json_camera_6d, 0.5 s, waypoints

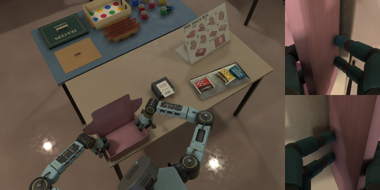R -3 204 1567, -26 65 72, -82 24 -52, 4, tips 19 -2 124, 19 18 129, -19 18 129, -19 -1 126. L -236 319 1492, 30 35 89, -81 59 4, 10, tips 18 9 127, 19 -18 128, -19 -17 128, -19 9 127. Base. Camera 2224, -2 -52 -85
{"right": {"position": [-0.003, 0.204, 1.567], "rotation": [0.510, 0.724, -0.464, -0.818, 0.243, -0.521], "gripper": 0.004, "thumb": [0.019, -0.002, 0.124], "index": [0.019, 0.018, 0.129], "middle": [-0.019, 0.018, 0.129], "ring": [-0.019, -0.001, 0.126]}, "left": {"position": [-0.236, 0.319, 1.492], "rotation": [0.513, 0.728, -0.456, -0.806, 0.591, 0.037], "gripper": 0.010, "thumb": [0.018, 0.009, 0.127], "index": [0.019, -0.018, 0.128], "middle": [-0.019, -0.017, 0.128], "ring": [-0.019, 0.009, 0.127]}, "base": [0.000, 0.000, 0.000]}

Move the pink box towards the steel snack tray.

{"right": {"position": [-0.004, 0.204, 1.566], "rotation": [0.514, 0.723, -0.462, -0.805, 0.220, -0.551], "gripper": 0.000, "thumb": [0.019, 0.003, 0.122], "index": [0.019, 0.003, 0.122], "middle": [-0.019, 0.000, 0.122], "ring": [-0.019, 0.024, 0.106]}, "left": {"position": [-0.237, 0.318, 1.492], "rotation": [0.507, 0.730, -0.457, -0.750, 0.636, 0.183], "gripper": 0.000, "thumb": [0.018, -0.001, 0.122], "index": [0.019, 0.000, 0.121], "middle": [-0.019, 0.001, 0.120], "ring": [-0.019, -0.013, 0.115]}, "base": [0.000, 0.000, 0.000]}
